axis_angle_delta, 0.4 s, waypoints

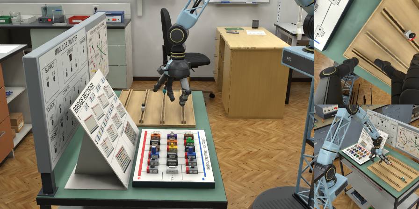R 673 -87 104, 0 0 -100, 34 -94 0, 45, tips 0 -35 176, 30 124 157, 0 33 178, -30 124 157. Camera 1096 1321 630, -22 -91 -35, -97 23 -1

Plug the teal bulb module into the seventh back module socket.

position: -1.2 -13.0 0.0; rotation: 0.00 0.00 1.00 25.0; gripper: 4.5; thumb: 0.0 0.0 0.0; index: 0.0 0.0 0.0; middle: 0.0 -0.1 0.0; ring: 0.0 0.0 0.0
